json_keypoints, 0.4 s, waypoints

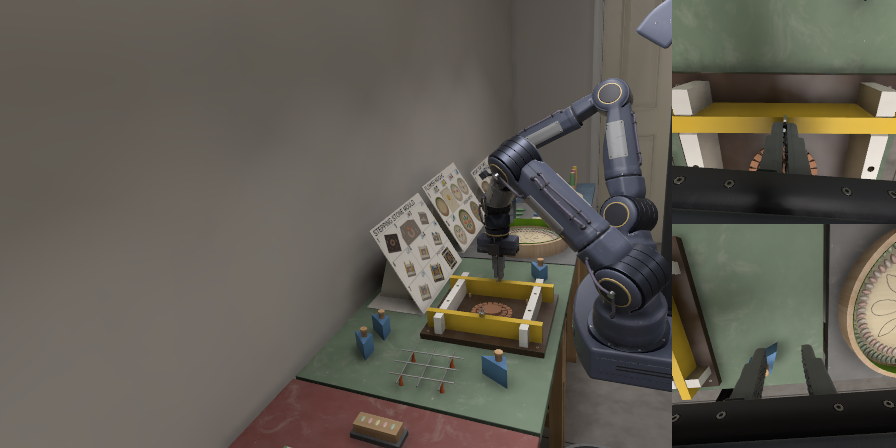R 392 -331 1017, 0 0 -100, -1 -100 0, 36. L 391 -106 912, 0 0 -100, -100 9 0, 2. Base. Camera 100 1275 1564, 49 -82 -30, -87 -48 -13
{"right": {"points": [391.7, -330.9, 1136.9, 391.8, -303.0, 1017.0, 391.4, -358.7, 1016.9]}, "left": {"points": [391.0, -106.5, 1031.5, 379.6, -105.3, 911.5, 401.9, -107.2, 911.5]}, "base": [0.0, 0.0, 0.000]}

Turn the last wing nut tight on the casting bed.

{"right": {"points": [391.5, -330.8, 1136.9, 391.9, -303.0, 1016.9, 391.4, -358.8, 1016.9]}, "left": {"points": [391.3, -107.0, 1032.3, 372.5, -104.8, 912.3, 409.8, -108.5, 912.3]}, "base": [0.3, -0.1, 0.000]}
